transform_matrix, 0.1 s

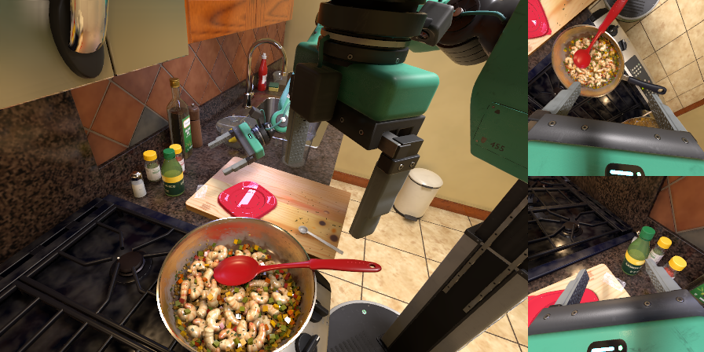R 512 -518 143, 92 0 -40, 15 -92 35, 92. L 537 -52 401, 0 0 -100, 0 100 0, 110. Camera 691 108 558, -38 -71 -59, -91 41 8
right matrix: 0.371 0.153 0.916 0.512 0.381 -0.924 0.000 -0.518 0.847 0.349 -0.401 0.143; gripper: 0.092
left matrix: -1.000 0.000 -0.002 0.537 0.000 1.000 0.002 -0.052 0.002 0.002 -1.000 0.401; gripper: 0.110

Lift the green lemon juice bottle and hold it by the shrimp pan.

right matrix: 0.355 -0.056 0.933 0.536 0.168 -0.978 -0.122 -0.534 0.920 0.201 -0.338 0.123
